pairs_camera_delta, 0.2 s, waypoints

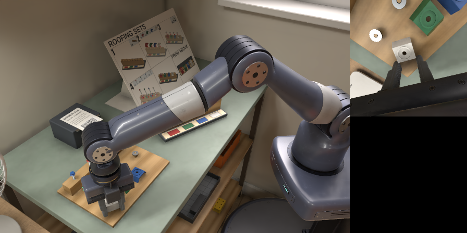R -157 231 756, -1 79 61, 90 -26 35, 33. Base. Camera 672, 1 -79 -61

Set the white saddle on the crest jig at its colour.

position x=+2 y=-12 z=-7 rotation rx=+0.1 ry=-0.4 rz=-0.4 grip=-5
